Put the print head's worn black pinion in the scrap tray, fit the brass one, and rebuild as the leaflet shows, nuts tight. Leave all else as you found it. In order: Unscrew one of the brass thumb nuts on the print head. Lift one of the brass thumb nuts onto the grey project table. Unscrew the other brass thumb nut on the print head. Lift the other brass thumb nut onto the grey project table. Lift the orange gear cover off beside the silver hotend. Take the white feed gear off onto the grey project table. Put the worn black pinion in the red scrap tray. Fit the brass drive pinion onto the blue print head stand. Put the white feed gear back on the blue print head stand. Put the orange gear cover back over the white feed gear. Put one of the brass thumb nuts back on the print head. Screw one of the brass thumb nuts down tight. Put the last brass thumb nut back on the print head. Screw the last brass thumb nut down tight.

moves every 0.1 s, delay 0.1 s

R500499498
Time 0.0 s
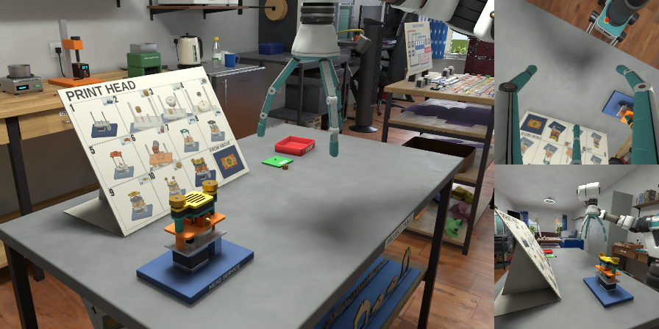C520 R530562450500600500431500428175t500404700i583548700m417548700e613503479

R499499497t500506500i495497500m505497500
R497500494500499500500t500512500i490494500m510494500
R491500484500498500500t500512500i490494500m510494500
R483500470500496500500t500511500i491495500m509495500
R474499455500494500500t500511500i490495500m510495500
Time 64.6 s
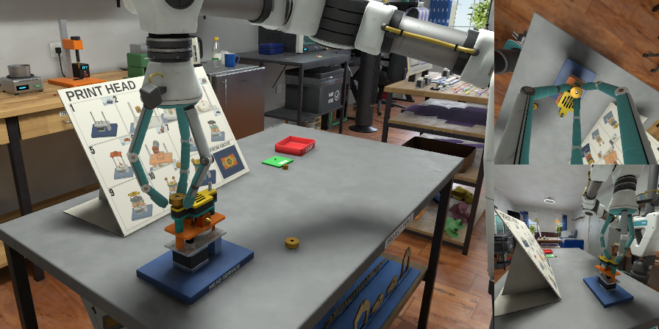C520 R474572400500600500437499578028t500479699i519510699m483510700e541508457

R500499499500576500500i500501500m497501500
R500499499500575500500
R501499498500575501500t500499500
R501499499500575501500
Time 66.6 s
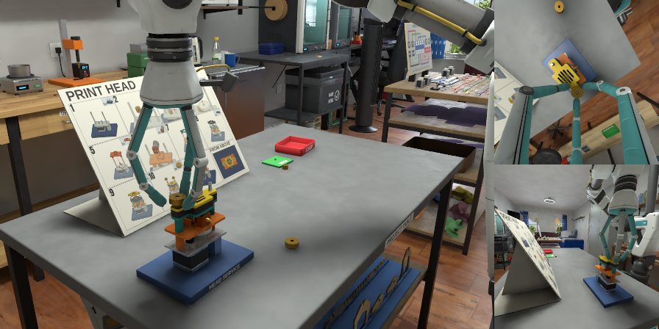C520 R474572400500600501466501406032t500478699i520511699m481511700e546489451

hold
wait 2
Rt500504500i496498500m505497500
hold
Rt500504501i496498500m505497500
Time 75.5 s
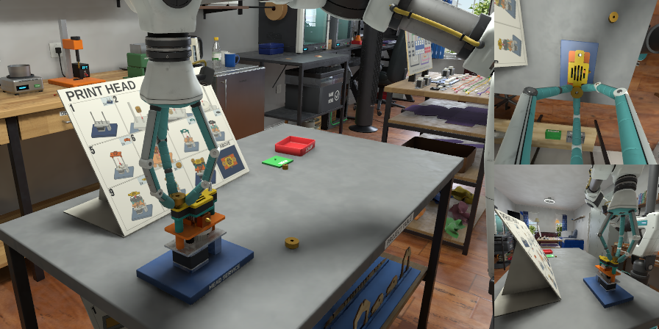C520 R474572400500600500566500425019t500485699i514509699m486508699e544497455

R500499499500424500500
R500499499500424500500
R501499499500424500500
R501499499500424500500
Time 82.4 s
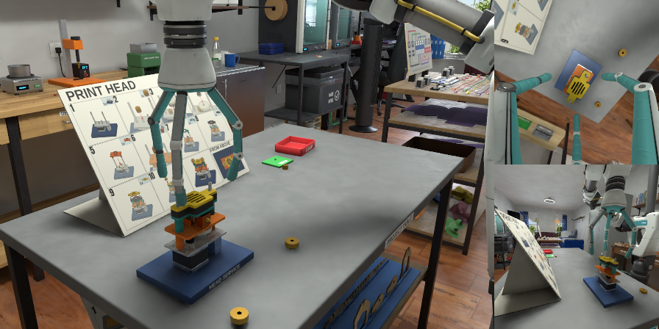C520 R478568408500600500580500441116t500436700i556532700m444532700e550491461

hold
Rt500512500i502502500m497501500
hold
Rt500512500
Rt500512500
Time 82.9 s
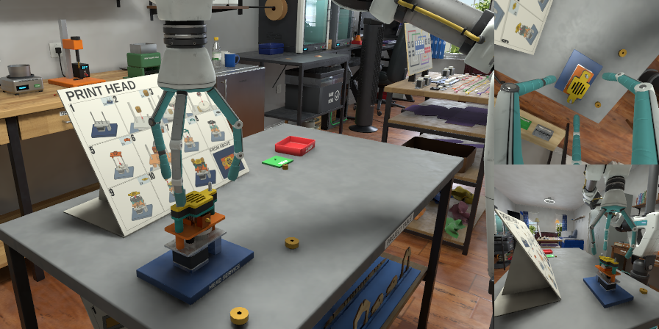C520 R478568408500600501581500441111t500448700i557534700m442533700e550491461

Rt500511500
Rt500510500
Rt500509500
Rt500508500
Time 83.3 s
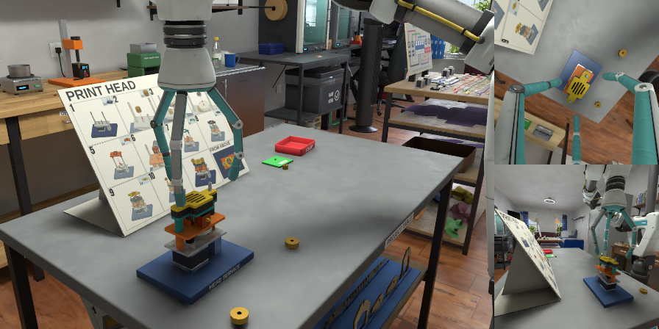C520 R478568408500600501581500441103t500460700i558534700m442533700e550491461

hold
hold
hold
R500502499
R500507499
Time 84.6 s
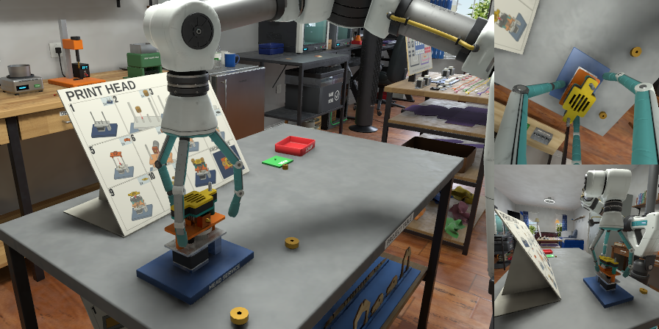C520 R478586408500600500581501441098t500467700i558534700m442533700e547499463

hold
hold
Rt500504500i494496500m506497500
hold
Rt500504500i494496500m506497500
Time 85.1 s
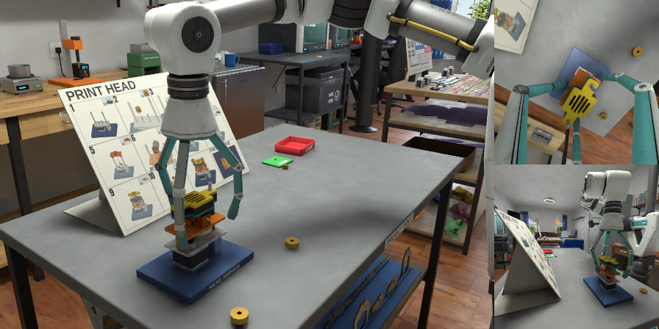C520 R478586408499600500581501441089t500470700i553531700m446531700e547499463

Rt500504500i494496500m506497500
Rt500504500i495497500m505497500
Rt500504500i494497500m505497500
Rt500504500i493497500m506497500
Rt500504500
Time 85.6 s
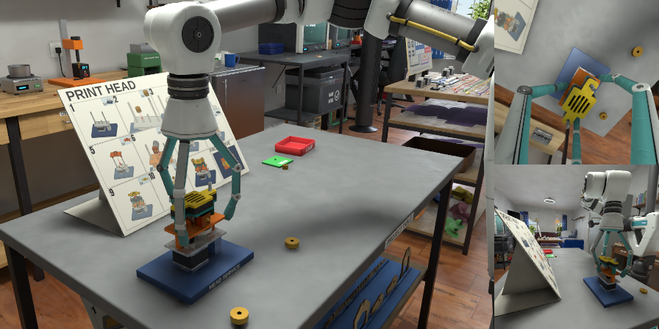C520 R478586408499600500581501441082t500474700i550528700m449529700e547499463

Rt500505500i493498500m507497500
Rt500506499
Rt500507498
hold
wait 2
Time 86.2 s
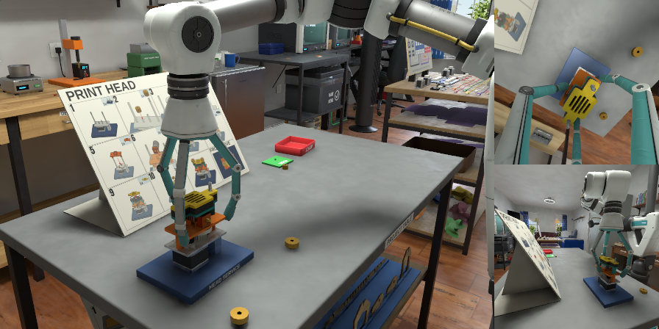C520 R478586408499600500581501441081t500476700i550530700m449530700e547499463

R501498499
R501496499
R501490499
R501482498
R501472498
R500463498
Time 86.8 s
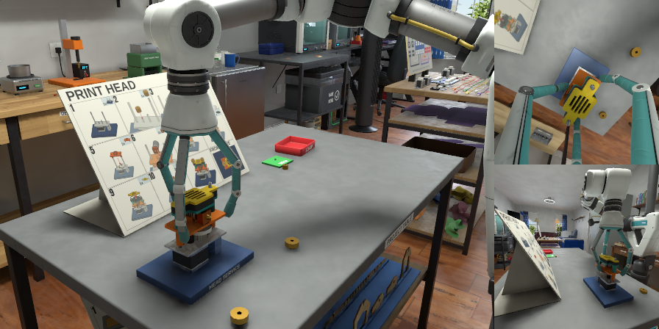C520 R478582408499600500581501441081t500476700i550529700m449530700e548497463

R501455498
R501452498
R501454499
R501459500
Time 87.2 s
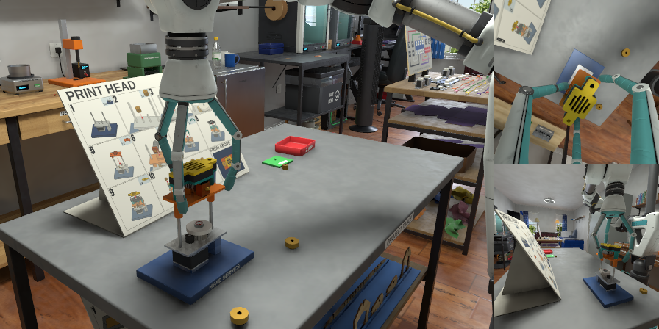C520 R478568408499600500581501441081t500476700i550530700m449530700e550491461

R503469505
R505478512
R509488522
R512495531e517497522
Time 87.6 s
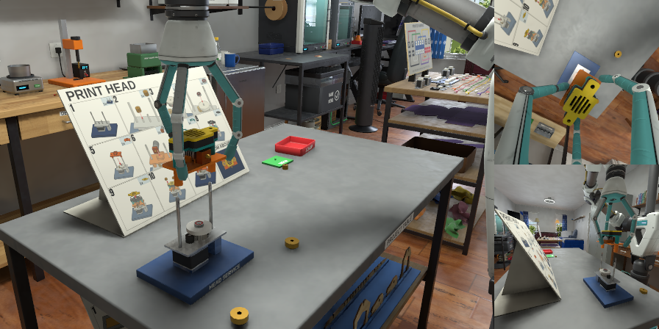C520 R479558410499600500581501441081t500476700i550530700m449530700e553487463

R515504540
R518511547
R519521551
R520531552
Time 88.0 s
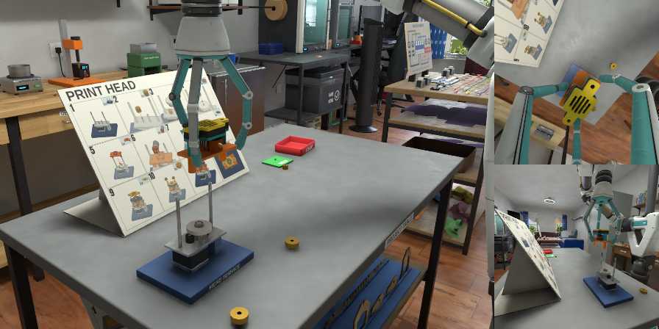C520 R484560424499600500581501441081t500476700i550530700m449530700e561488474

R518541548
R516549542
R512554532
R509555522
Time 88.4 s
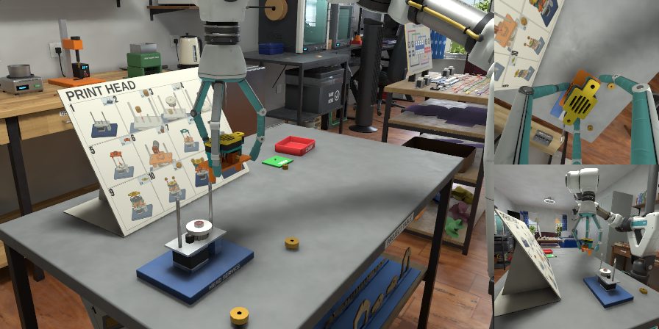C520 R490574441499600500581501441081t500476700i550530700m449530700e568496486

R505551512e501524512
R503545506e498520508
R501535502
R501526500
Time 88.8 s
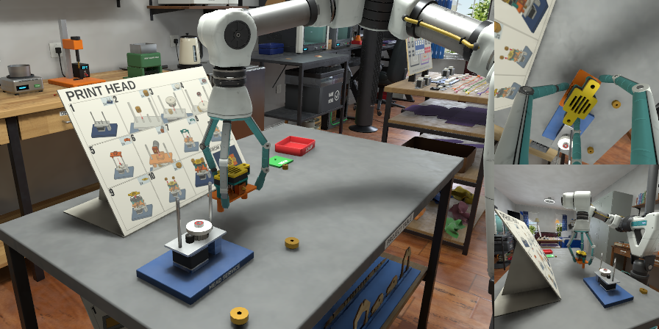C520 R492592446500600500581501441081t500476700i550530700m449530700e568503489

R500516499
R500508498
hold
hold
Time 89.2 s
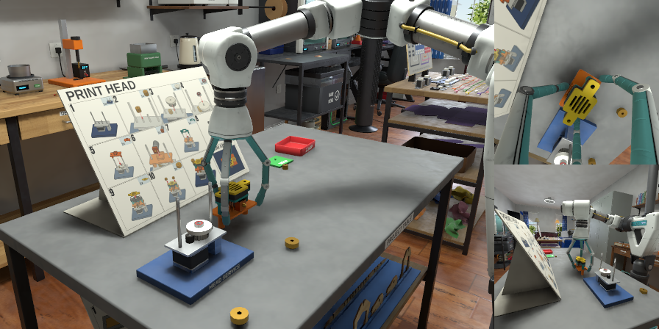C520 R492598446500600500581501441081t500476700i550530700m449530700e567505489

hold
R500500499
R500501499
R500503499
R500505499
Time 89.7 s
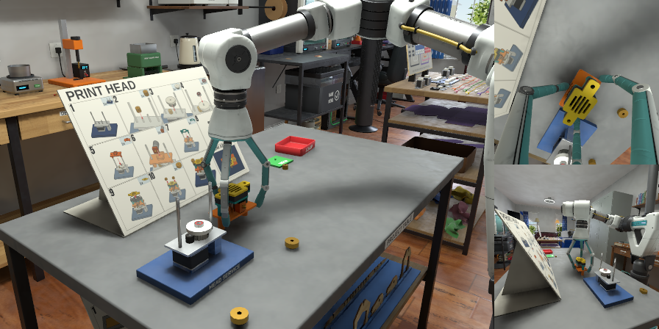C520 R492598446499600500581501441081t500476700i550530700m449530700e567506489

R500505499
R500504499
hold
hold
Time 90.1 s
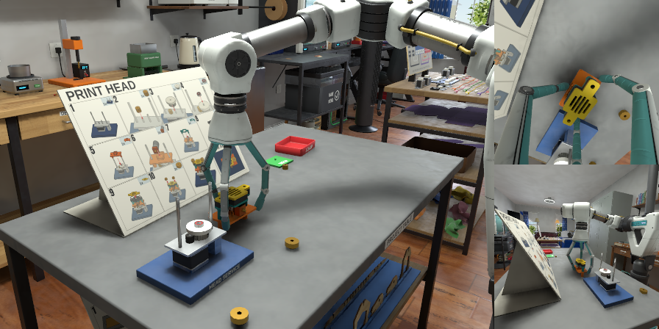C520 R492600446499600500581501441081t500476700i550530700m449530700e567507489

hold
R501499498t500503500i495498500m505497500
R501499498500499500500t500501500i498499500m502499500
Rt500499500i501500500m499500500
R500498499i501501500m499501500
R500496499t500498500i502501500m498501500
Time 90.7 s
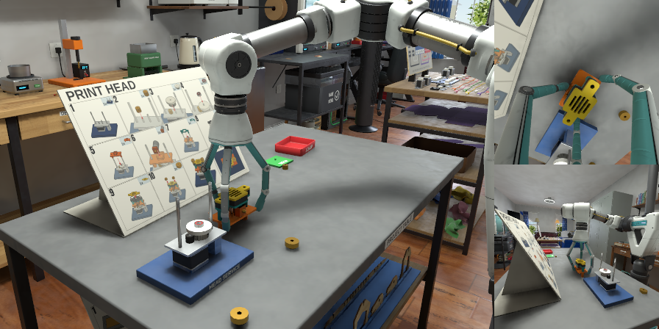C520 R492600446499600500581501441083t500475700i551530700m448530700e567507489

R500491499t500498500i502501500m498502500
R500479499t500493500i505503500m495503500
R500465498t500483500i509505500m491505500
R500449497t500474500i513507500m487507500
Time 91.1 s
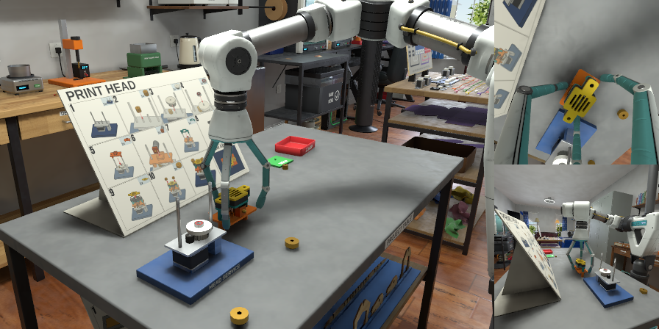C520 R492596446500600500581501441093t500469700i554533700m444533700e568504489

R499438494t500469500i514507500m486508500
R496434486500499500500t500479499i509504499m492505499
R493437474i503501499m498501499
R488451458500498499500i498499500m502499500e482474470
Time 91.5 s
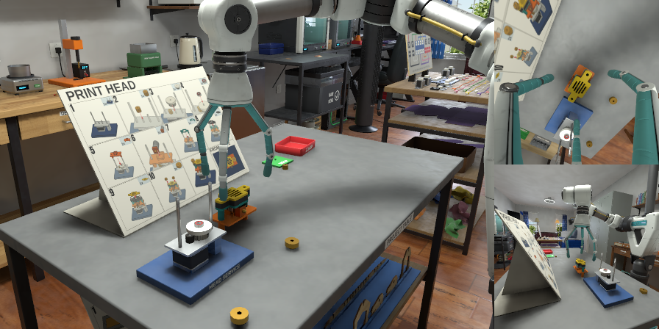C520 R491577444499600500581501442137t500436700i569540699m430541700e569495486

R483466445i497498500m503498500e473480463
R480485436500498500500i496498500m503498500e466492461
R479499433500498500500i496498500m504498500e464500460
R482506439500498500500i496498500m503498500
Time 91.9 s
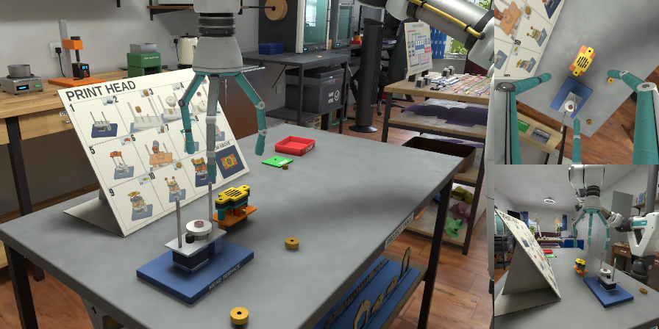C520 R486566426500600500582500443132t500435699i565538699m434539699e559490473

R485506449i496498500m504498500
R490503464i496498500m504497500
R494501478i496498500m504497500
Ri496497500m504498500
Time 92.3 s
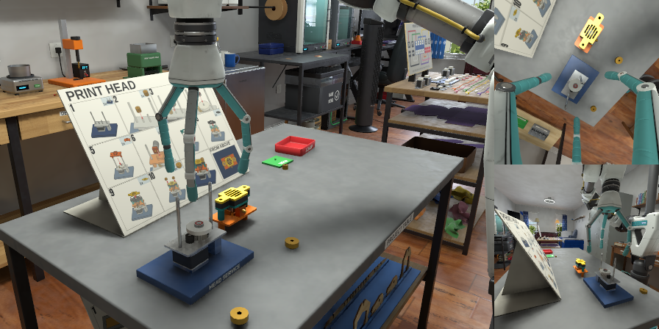C520 R481568410500600500583500444125t500435699i561535699m438536699e552491463

Ri496497500m504498500
Rm504498500
R501499499500499500500
hold
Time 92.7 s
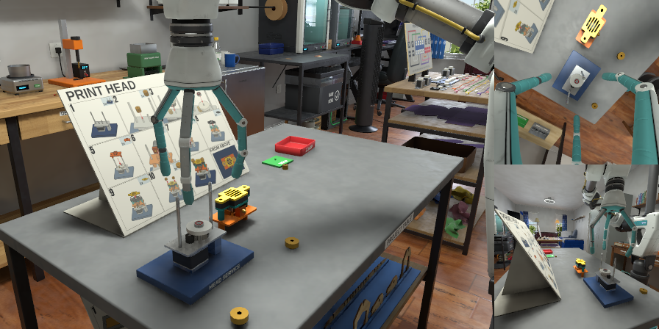C520 R480568408500600500583500445118t500435699i556532699m443533699e551491463

hold
hold
R500501499t500506500i494497500m505497500
R500505499t500512500i489494500m510494500
R500513499t500513500i489494500m511494500
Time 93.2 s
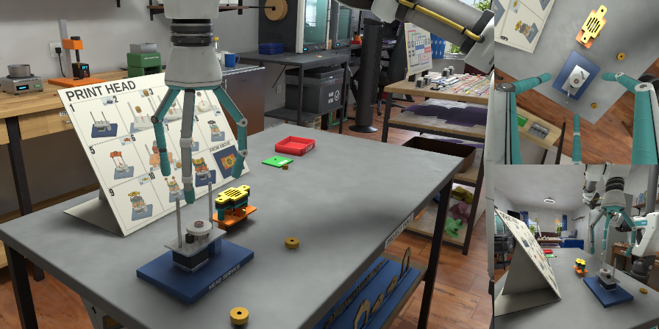C520 R480568409500600500584500445110t500439699i553531699m446531699e551491463

R501522498t500512500i489494500m511494500
R501533498t500512500i489494500m511494500
R501539499t500512500i489494500m510494500
R500539499t500512500i490494500m510494500
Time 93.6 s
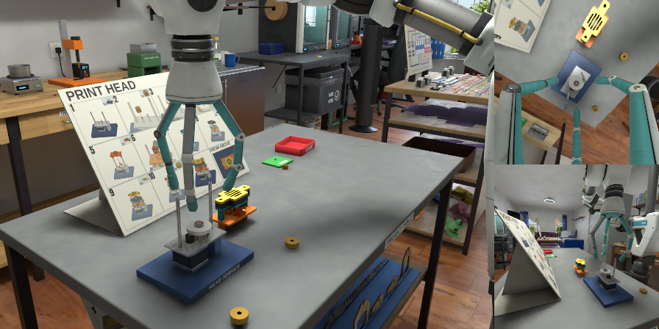C520 R481576408500600500584500445076t500456699i538522699m461523699e550496464

R500534499t500502500i498499500m502498500
R500524498t500506499i493495499m508495499
R500514498t500503500i497498500m503498500
R500506499m504498500
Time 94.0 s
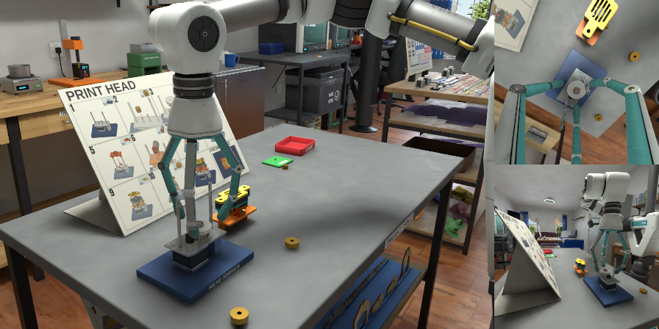C520 R481587408500600500584500445057t500465699i530517699m469518699e548500465

Rt500503500i497498500m504498500
Rt500500501i500500501m501500500
hold
Rt500499500
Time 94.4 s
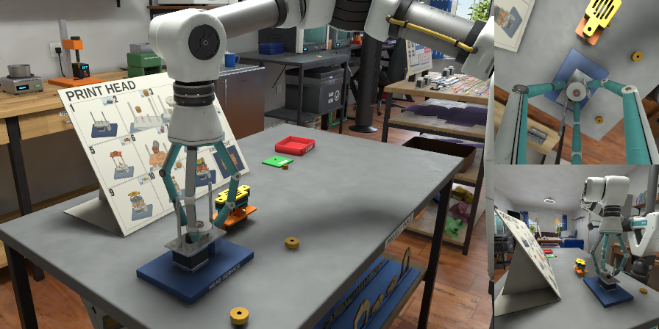C520 R480588408500600500584500445054t500467700i529517700m472517699e548500465

hold
Rt500506500i495497500m503498501
Rt500505500
Rt500505500i495497500m504498500
Rt500506500i495497500m505497500
Ri495497500m505497500
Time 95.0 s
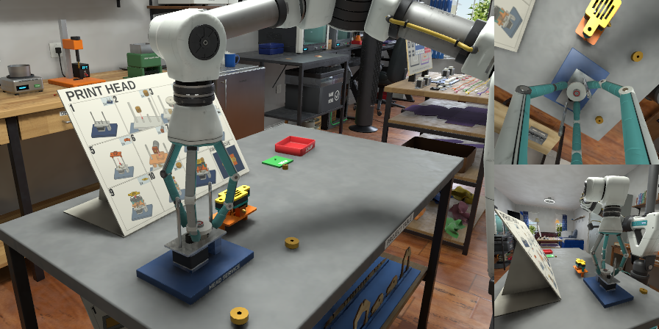C520 R480588408500600500584500445043t500473700i524513700m475515700e548500465

Rt500505500i495497500m504497500
Rt500502499i498499499m501499499
Rt500506498i493496498m506496498
Rt500510497i488493496m512493496
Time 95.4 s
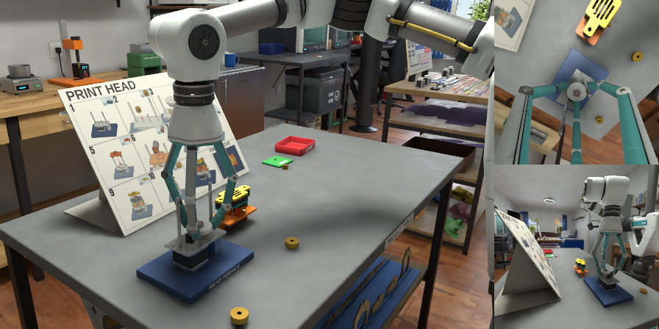C520 R480588409500600500584500445037t500475700i521512700m478513700e548500465

hold
Rm511495497
R501497499t500508498i491494497m509496498
R501492499t500506498i492495497m507497498
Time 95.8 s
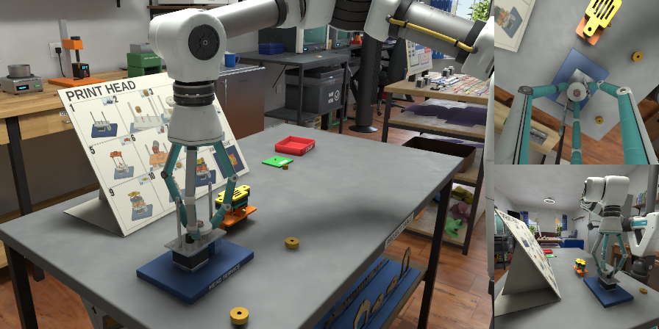C520 R480588409500600500584500445035t500476699i521512700m479512699e548500465

R501485499
R501476498t500506499
R501467498m508497498
R502461498
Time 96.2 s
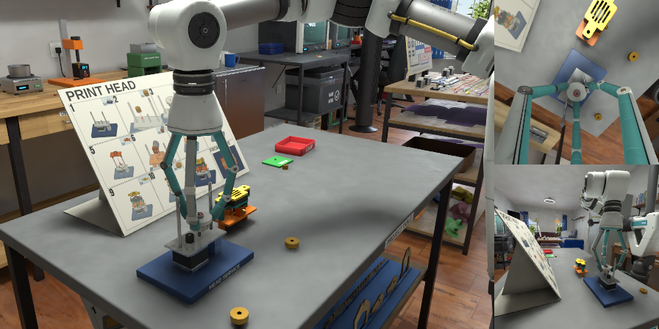C520 R481582408500600500584500445036t500476699i521512699m478512699e549497464

R503457497
R508461496
R515470492
R524485488
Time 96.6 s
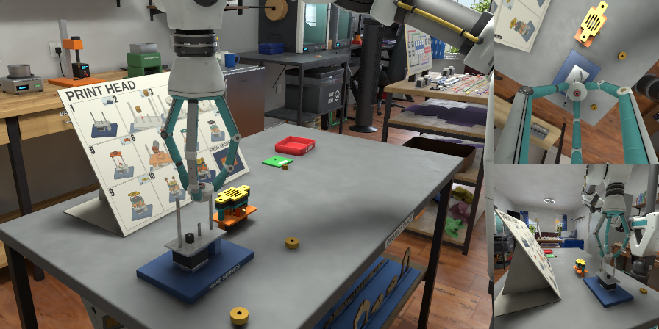C520 R483569407500600500584500445036t500476699i521512699m479513699e552491464

R533503485
R540520482e510496511
R545535480
R546545480
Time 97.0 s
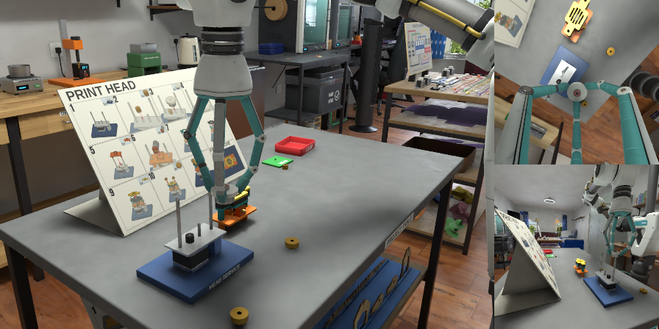C520 R495573402499600500584501445036t500476699i521512699m479513699e555489467

R543552481i492494497m508497498
R535553484
R526550488
R517541492t500507498i490493497m509495497
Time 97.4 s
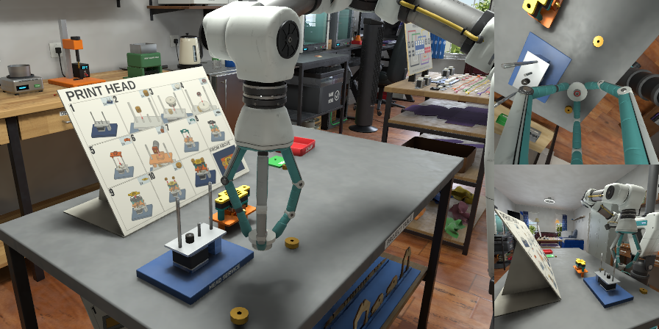C520 R508591397500600500584500445036t500476699i521512699m479513699e554493469

R510532495
R504522497t500508498m509495498
R501513498i489494497
R500506498
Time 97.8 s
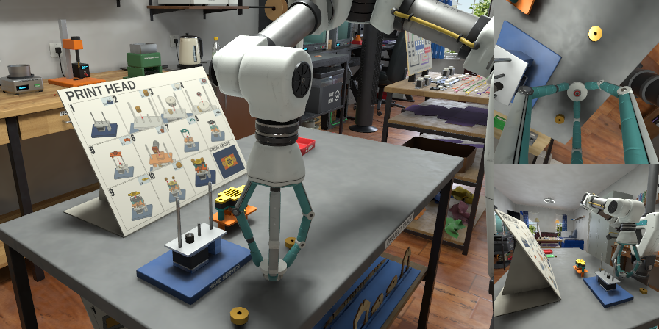C520 R510600396500600500584500445035t500477699i521512699m479513699e552497469

Rm510495497
hold
hold
R500500499
R500502499
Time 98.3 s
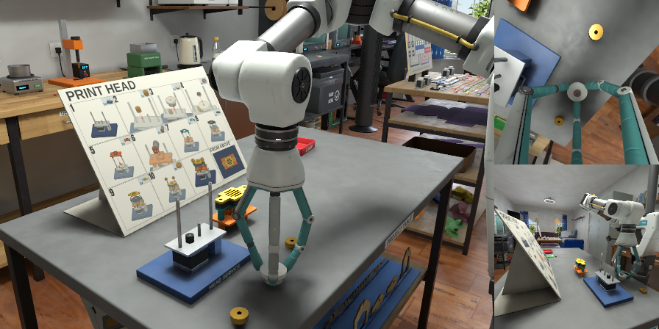C520 R510601396500600500584500445035t500477699i521512699m479513699e552498468

R500504499
R500506499
R500505498
R500504498
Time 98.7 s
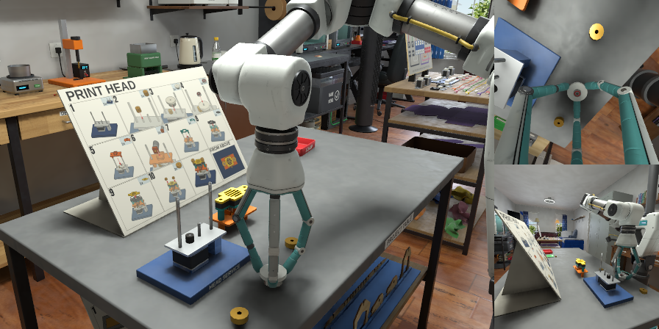C520 R510602396500600500584500445035t500477699i521512699m479513699e551499468

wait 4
R500500499
R500501499
hold
Ri489493497
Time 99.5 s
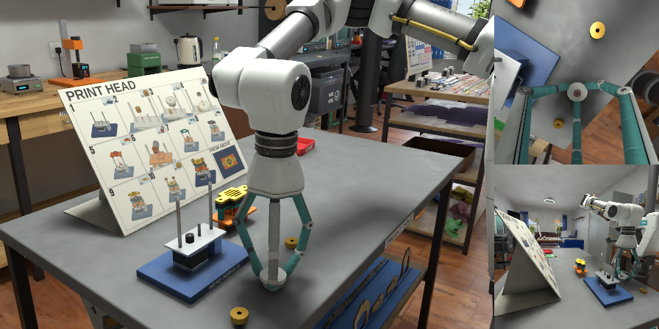C520 R510603396500600500584500445035t500477699i521512699m479513699e551499468

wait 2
Rt500504499i494496499m505497499
R500500499500501500500t500501500i500500501m500500501
Rt500499500i501500500m499501500
Rt500498500i501501500m499501500
R500498498t500497500i502501499m498501499
R500494498t500497500m498501500
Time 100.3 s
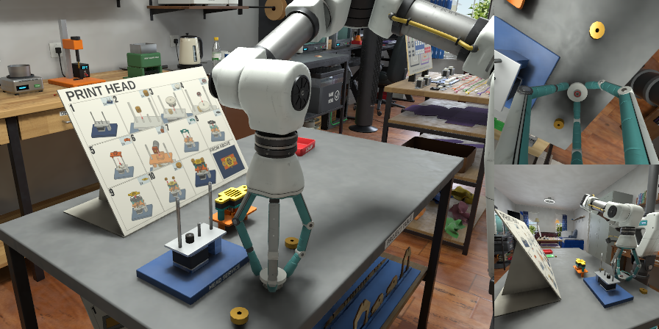C520 R510603396500600500583500444040t500474699i523513700m477514699e551499468

R499484499t500493500i505503500m494503500
R496473500i505503500
R487458502
R477447504
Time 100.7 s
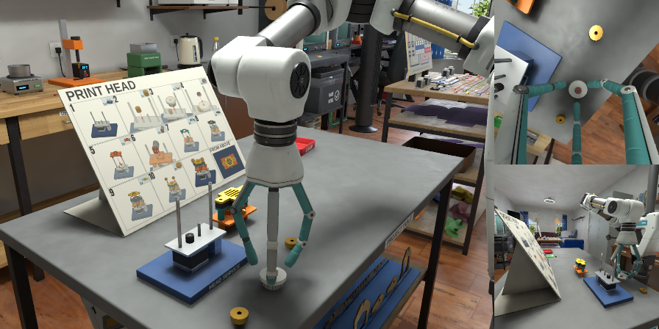C520 R508596396500600500583500444053t500467699i529516699m472517699e553496469

R463440507t500499500
R452440510
R444446512
R443456512
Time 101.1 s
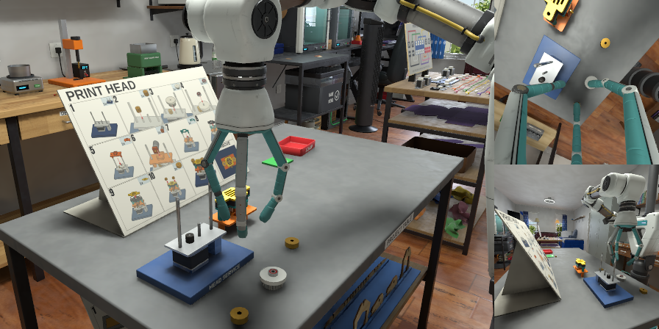C520 R494576400500600500583500444054t500467699i529517699m472517699e553491465

R449470511
R459482508501499501500
R473492505
R484497502
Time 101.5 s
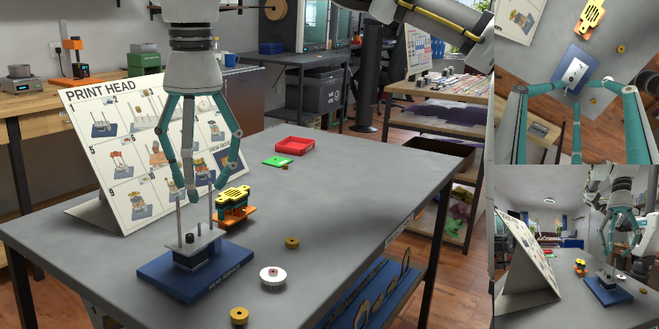C520 R479568403500600500584500445054t500467699i529517699m472517699e548492459

hold
hold
R500499499
hold
hold
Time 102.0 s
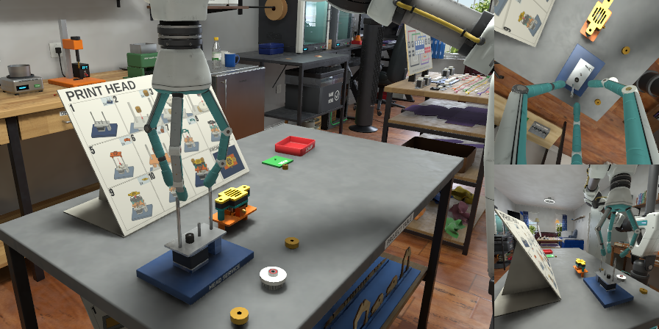C520 R477568404500600500584500445054t500467699i529517699m472517699e548492458

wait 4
R501501499t500505500i496498500m504497500
R501504499t500511500i491495500m509494500
R501514499t500512500i490494500m510494500
R500524499t500510500i490495500m509495500
R500536499t500504499i495497499m505497499
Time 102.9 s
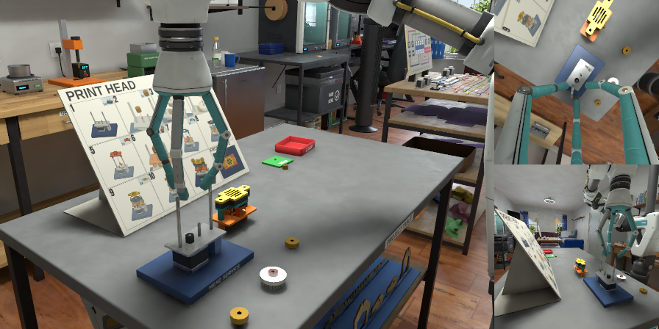C520 R477571404500600500584501445032t500478699i520511699m481511699e547494459

R500543499t500501500i499500500m501499500
R501543499t500501500i499499500m501499500
R501538499t500505499i494496498m506497498e495518504
R501526499t500501500i499500500m501500500e496510500
